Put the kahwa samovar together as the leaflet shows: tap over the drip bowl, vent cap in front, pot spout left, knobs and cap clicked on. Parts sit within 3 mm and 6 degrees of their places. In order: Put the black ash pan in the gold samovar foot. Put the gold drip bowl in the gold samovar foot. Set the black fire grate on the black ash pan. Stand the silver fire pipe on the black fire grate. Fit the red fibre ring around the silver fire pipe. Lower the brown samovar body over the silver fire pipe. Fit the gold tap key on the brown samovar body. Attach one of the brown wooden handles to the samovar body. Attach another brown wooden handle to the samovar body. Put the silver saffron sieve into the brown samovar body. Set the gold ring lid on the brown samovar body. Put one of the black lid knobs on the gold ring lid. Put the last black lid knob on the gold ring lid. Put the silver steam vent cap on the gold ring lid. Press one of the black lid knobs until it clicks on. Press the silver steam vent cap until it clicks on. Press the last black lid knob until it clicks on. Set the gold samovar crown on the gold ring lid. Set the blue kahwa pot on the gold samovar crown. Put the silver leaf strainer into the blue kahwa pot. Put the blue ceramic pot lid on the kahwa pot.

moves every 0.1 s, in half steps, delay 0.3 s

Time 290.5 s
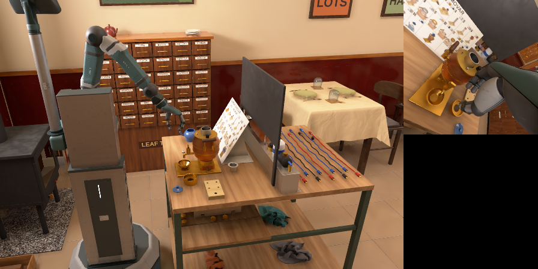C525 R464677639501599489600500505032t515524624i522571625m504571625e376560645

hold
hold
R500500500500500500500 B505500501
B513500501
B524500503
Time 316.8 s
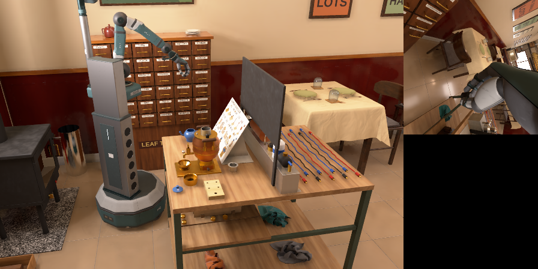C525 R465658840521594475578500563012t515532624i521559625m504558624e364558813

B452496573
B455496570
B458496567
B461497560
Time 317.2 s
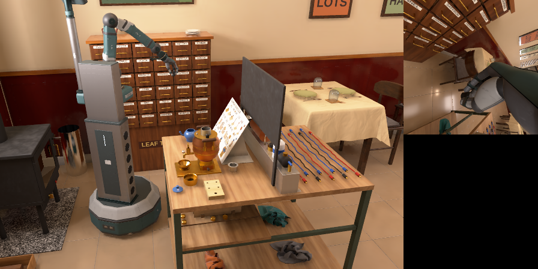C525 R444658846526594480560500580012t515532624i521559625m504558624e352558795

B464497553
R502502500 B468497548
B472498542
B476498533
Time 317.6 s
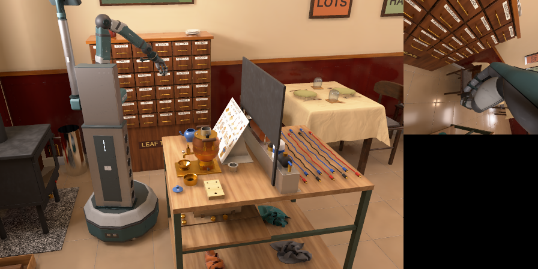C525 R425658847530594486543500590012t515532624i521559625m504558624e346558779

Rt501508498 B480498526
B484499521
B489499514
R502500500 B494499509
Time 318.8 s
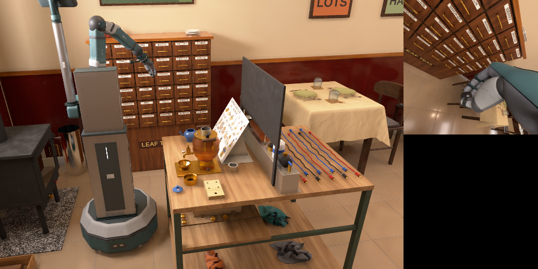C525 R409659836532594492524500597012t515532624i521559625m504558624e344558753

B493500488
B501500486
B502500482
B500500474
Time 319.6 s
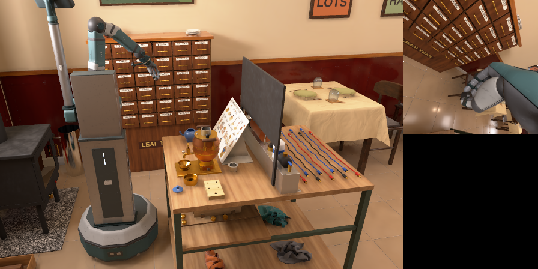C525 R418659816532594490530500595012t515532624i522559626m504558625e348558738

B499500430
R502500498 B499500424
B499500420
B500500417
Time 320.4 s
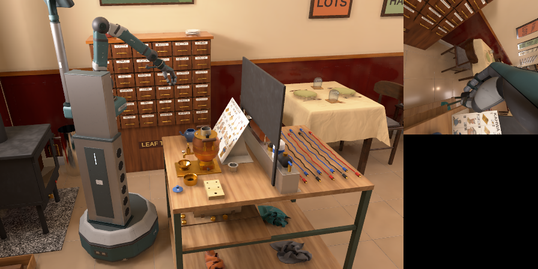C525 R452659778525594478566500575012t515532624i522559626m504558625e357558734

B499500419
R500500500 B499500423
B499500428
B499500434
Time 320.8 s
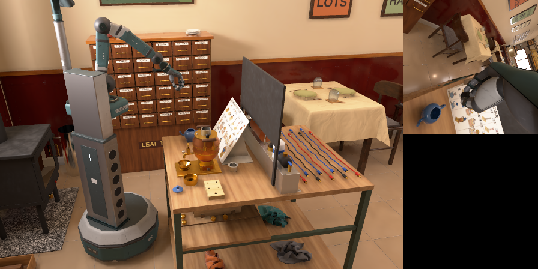C525 R463659750519594473582500557012t515532624i522559626m504558625e361558731

B499500442
B500500450
R500500500 B500500459
B500500467
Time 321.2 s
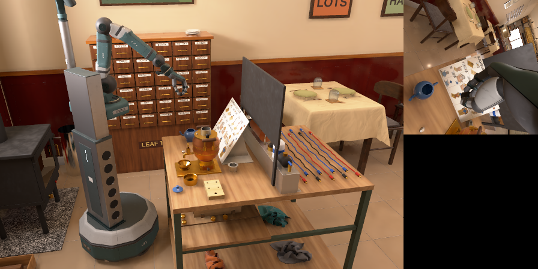C525 R468659726513594469592500539012t515532624i522559626m504558625e363558728

Rt501506498m501497498 B499500477
R500500500 B499500487
R500500502
hold
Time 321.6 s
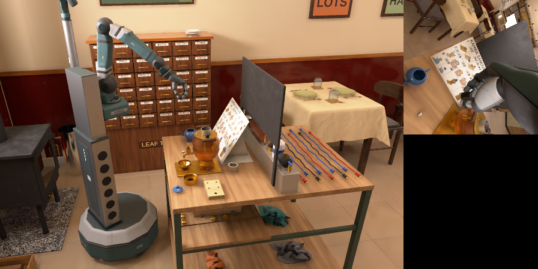C525 R468659713510594468596500529012t515532624i522559626m504558625e364558726

hold
hold
R511506485500504500500
R524514467500508500500
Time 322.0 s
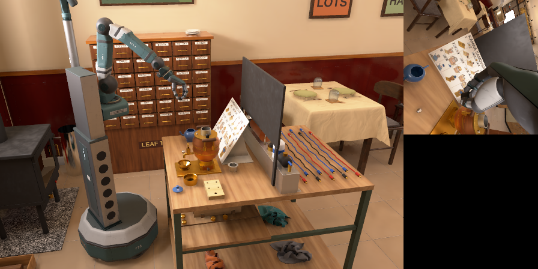C525 R468659710509594468596500527012t515532624i522559626m505558625e364558726

R539522448500512500500
R550526435500514500500
R554530425500514500500
R556530421500514500500t501508498i499495498
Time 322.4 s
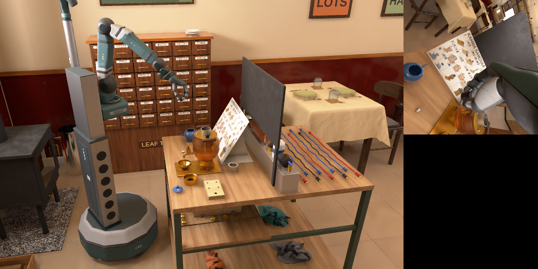C525 R470660707508594468597500525012t515532624i522559626m505558625e367558725

R558530419500514500500t501509498i499494498m500497499
R558530417498512498500t501510498
R559530415498512498500
R556528417500512498500
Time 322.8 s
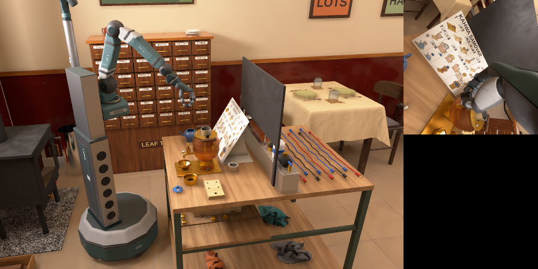C525 R480666693504595468599500515012t515532624i521558625m505558625e382562720

R554524423500510500500t501509497
R550522429498508500500
R543520438498508498500
R535518450500506498500
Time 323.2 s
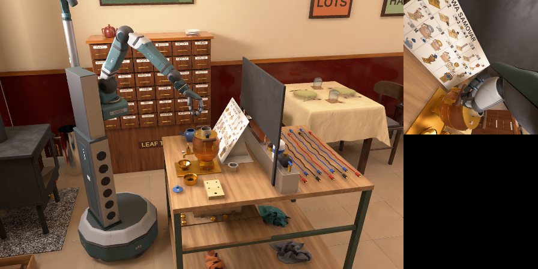C525 R494673674501595468600500505011t515533624i521559625m504558625e399571710

R524518465
R515518481498502500500t501506499i500496499
R509512490
hold
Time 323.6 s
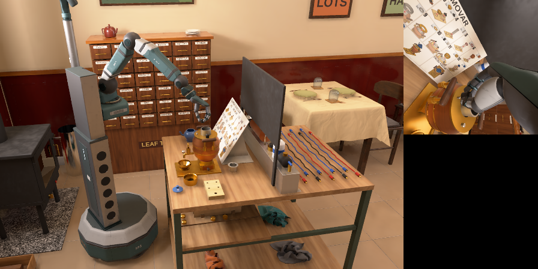C525 R501676664500595468600500500011t515533624i521559625m504558625e405576706

R498500500500500498500t501507498m500498499
R498500502
R500500502500500500500
hold
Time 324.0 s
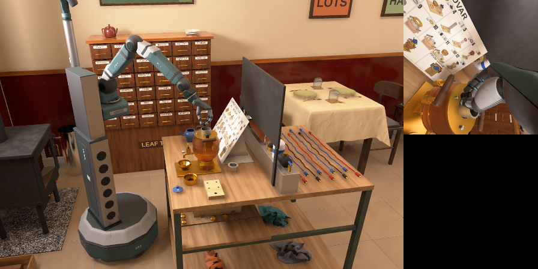C525 R504679661500594467600500500012t516532624i521559626m504558625e408579704

R500500500
R498504500
R498508498
R500512498
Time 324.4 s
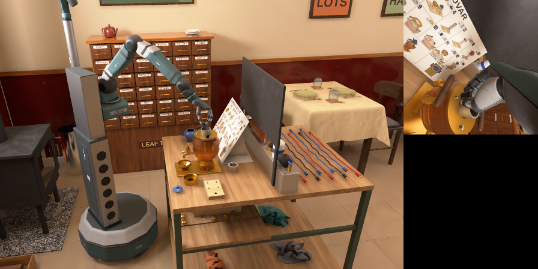C525 R504679661500594467600500500012t516532624i521559626m504558625e408579704

R500512498
R500510500
R500510500
R500510500
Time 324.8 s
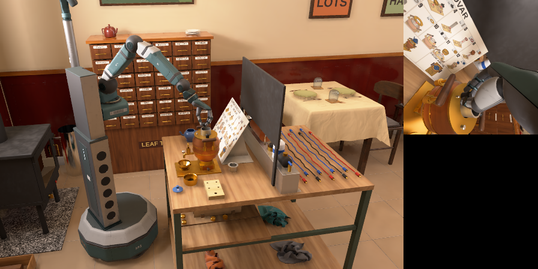C525 R503680661500594467600500500012t516532624i521559626m504558625e408579704

R500510500
R500510500
R498512498
R498512498
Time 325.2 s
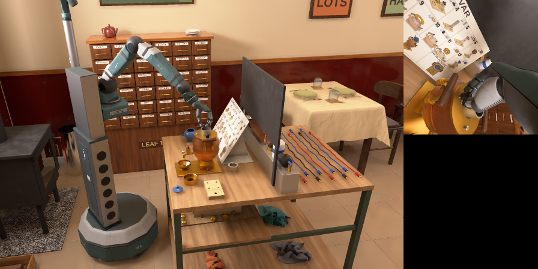C525 R503683661500594467600500500012t516532624i521559626m504558625e409580703

R500510500
hold
Rt500505499i499497499
Rt500502500i500499500m500499500
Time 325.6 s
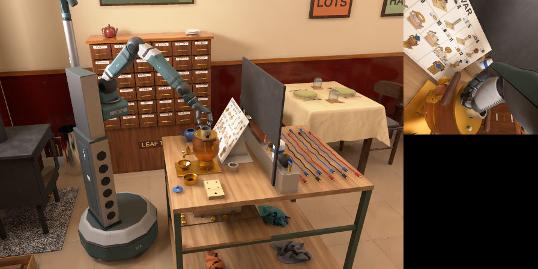C525 R503685660500594467600500499011t516532624i521559626m504558625e410581703

Rt500499500i500501500m500501500
Rt500497500i500503500m500503500
Rt500495500i500505500m500505500
Rt500495500i500508500m500507500
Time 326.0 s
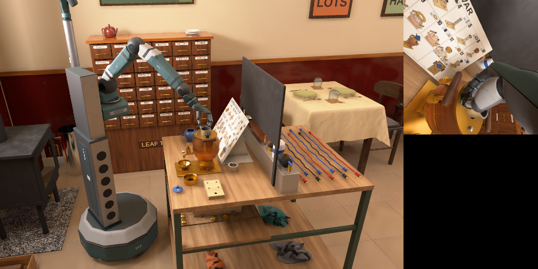C525 R503686660500594467600500500012t515532624i521559626m504558625e410581703

Rt500498500i500505500
hold
hold
hold
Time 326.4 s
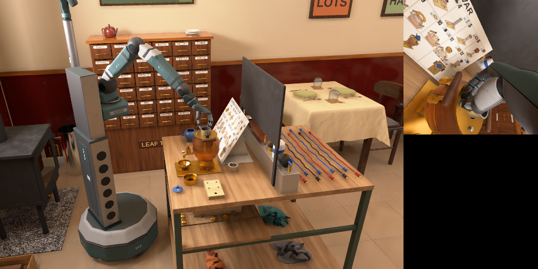C525 R503686660500594467600500500024t515527625i521566626m504565625e410581703

R500480500
R496460500502502500500t500496500i500504500m500504501
R490452501504506498500
R482462507508510498500m500504500
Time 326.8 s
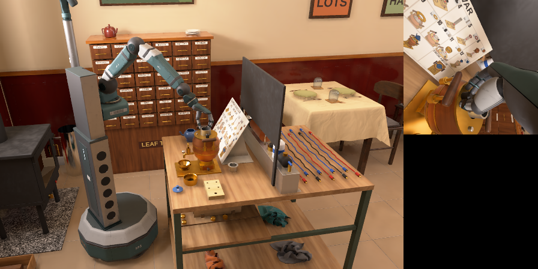C525 R503685660500594467600500500025t515527625i521567626m504567625e410581703

R469478514514518495500
R455494522518524493500
R447502525520528493500
R445504525522528493500
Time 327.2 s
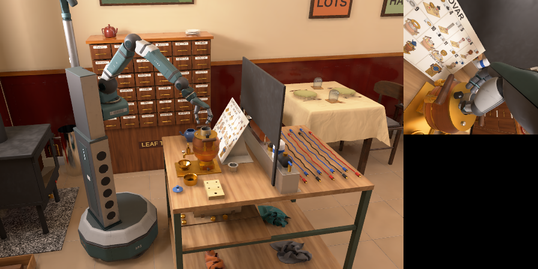C525 R500677662499596473600498492033t515523624i521571626m504571625e405576705

R449510525522530493500
R449516525522530493500
R450524527522528493500
R452534532522528493500
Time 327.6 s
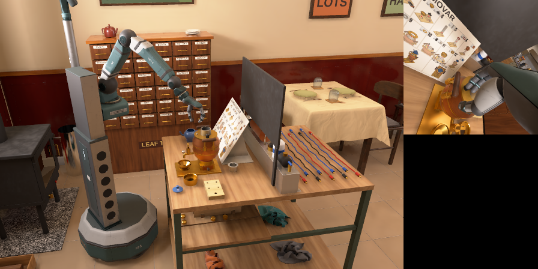C525 R490678667501599486597496474033t515523624i521571626m504571625e399572707

R454554536522528493500
R456572538520526493500
R458586538518522493500
R462594538516516495500
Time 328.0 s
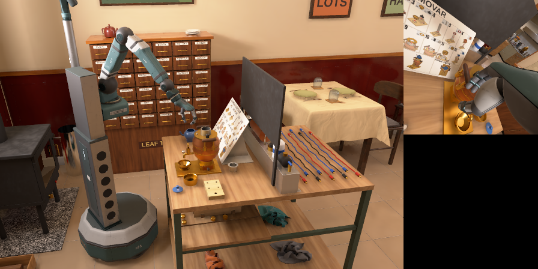C525 R480684674505600501589496454033t515523624i521571626m504571625e395569709

R470598538512512497500
R476600537510508497500
R484600533508504498500
R491594528
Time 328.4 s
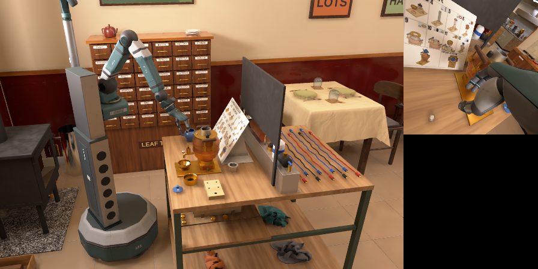C525 R472701682511599513581499442033t515523624i521571626m504571625e400573707

R497582522
R501568516500498498500
R503552512
R504536508500498500500
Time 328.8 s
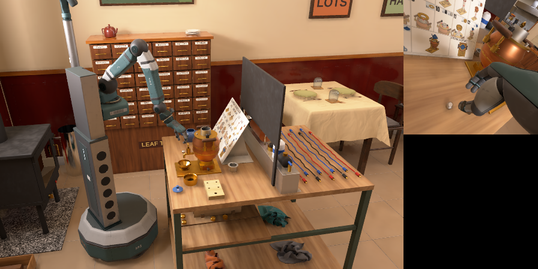C525 R469722689512598517580501439033t515523624i521571626m504571625e414584704

R502518504
R500506500
hold
hold
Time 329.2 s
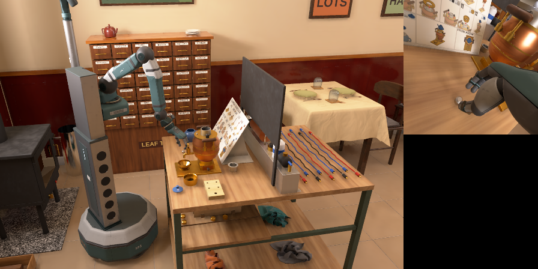C525 R470731691512598518580501441033t515523624i521571626m504571625e422594702

R500500500
R500504500
R500510502
R500512502
R500512502
R502510502
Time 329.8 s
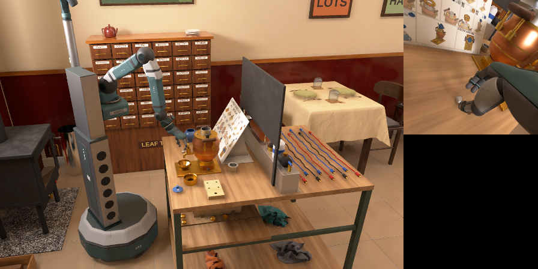C525 R470732691512598517580501441033t515523624i521571626m504571625e423595702

R502512502498498500500
R502512502
R502512502
R502510504
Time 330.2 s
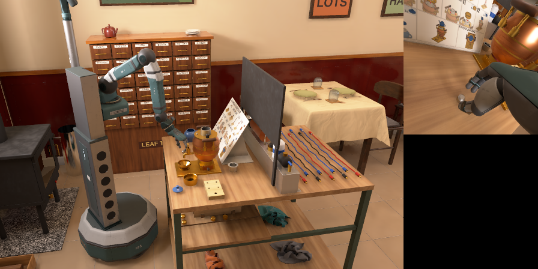C525 R470734691512598518581501441033t515523624i521571626m504571625e424597702

R502512504500500500500
R502512502
R502512502
R500510502
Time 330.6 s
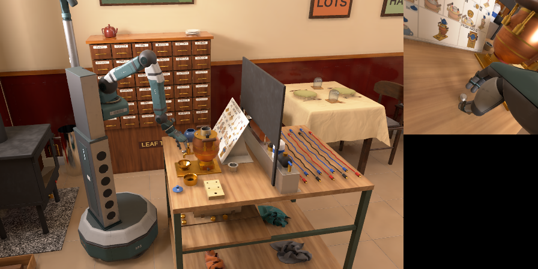C525 R470737692512598517581500442033t515523624i521571626m504571625e425599702

R500510502
hold
R500504500500500500500
hold
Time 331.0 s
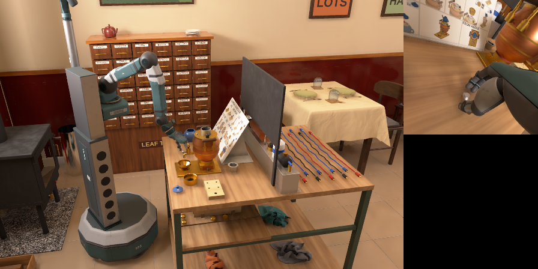C525 R471739692512598517581500442033t515523624i521571626m504571625e427601701

hold
R500500502t500506500i500493500m500495501
R500500500m500490501
Rt500506500i500493499m500493500
Rt500505500i500495500m500494500
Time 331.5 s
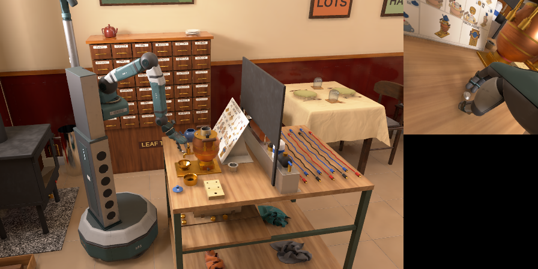C525 R471740692512598517581500442033t515523624i521570626m504571625e427602701

R500502502t500504500
Rt500503499i500497499m500498499
Rt500507498i499494498m500497499
Rt501509497i499493498m500496499
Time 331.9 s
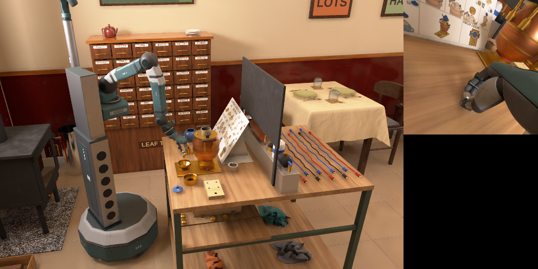C525 R471740692512598517581500442017t515530625i521562626m504562625e427602701

hold
Rt501509498i500493498
hold
R500492500
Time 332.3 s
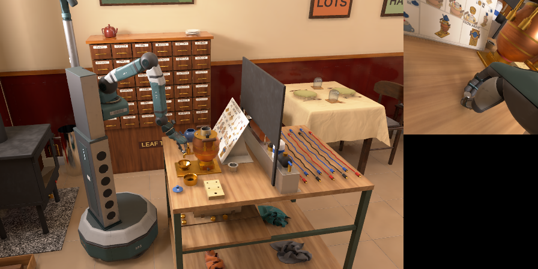C525 R471740692512598517581500442013t515533624i521561625m504560625e427602701

R500482500t501507498
R500472500t501506498i499495498m500499499
R500466500
R500466500
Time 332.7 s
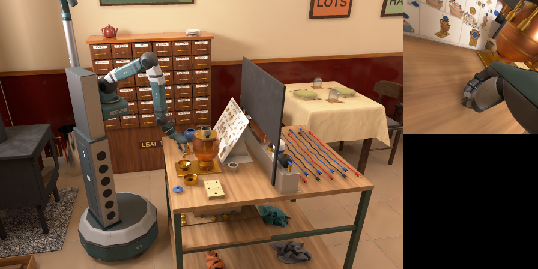C525 R471739692512598517581500442012t515533624i521560625m504559625e427602701

R500472500
R500484500
hold
hold
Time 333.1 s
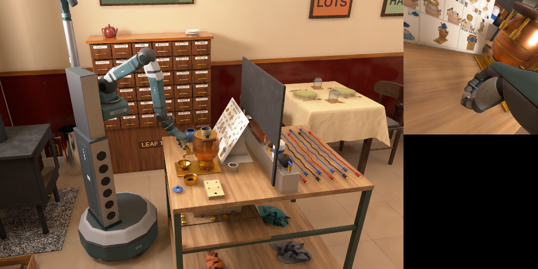C525 R471733692512598517581500442013t515533624i521560625m504560625e424596703

hold
R505484486500502500500
R511466473500506500500
R516446457500508500500
R517434447500510500500
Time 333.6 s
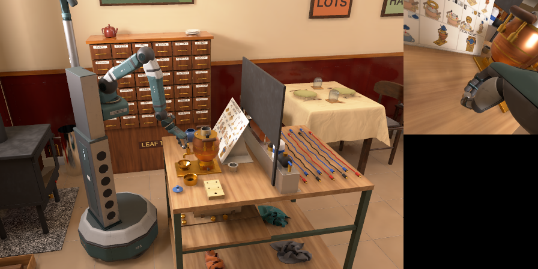C525 R471731692512598517581500442013t515533624i521560625m504560625e422594703

R519424437500510500500
R521422435500510500500
R523420435500510500500
R522420433500510500500
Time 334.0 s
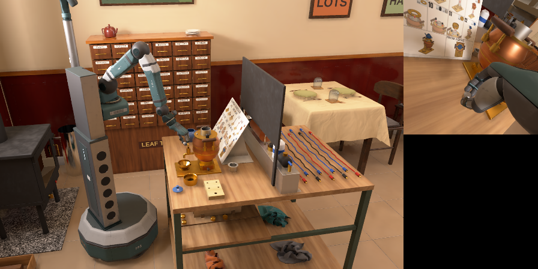C525 R474720683513598517578500437013t515533624i521560625m504560625e416587702

R522420433500510500500
R522420433500510500500
R522420433500510500500
R522420433500510500500
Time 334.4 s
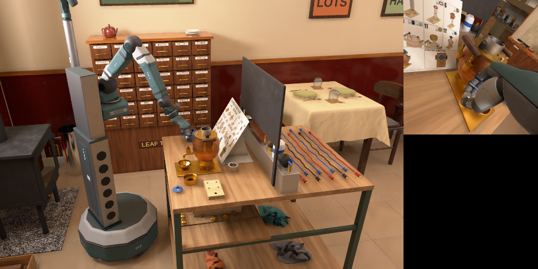C525 R479703670514598516573500431013t515533624i521560625m504560625e407579701

R525426435498508500500
R531434442498506498500
R539454452
R542472464
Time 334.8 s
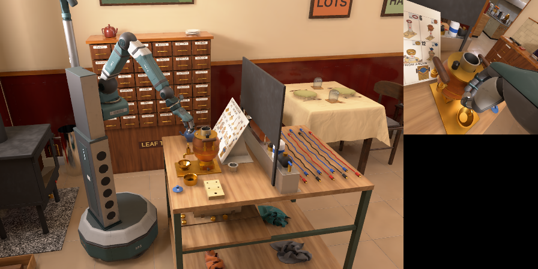C525 R484685655516598515567500426013t515533624i521560625m504560625e399574700

R535492476
R523506485500500500500
R510510495
hold
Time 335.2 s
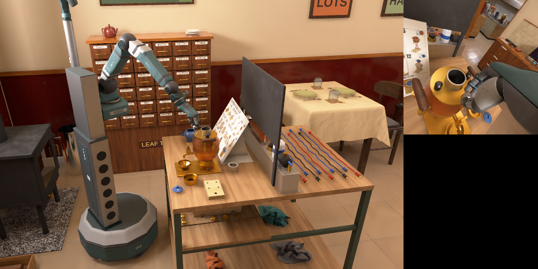C525 R491678647516598514566500425013t515533624i521560625m504560625e400576698

hold
hold
R500502500
R500506500
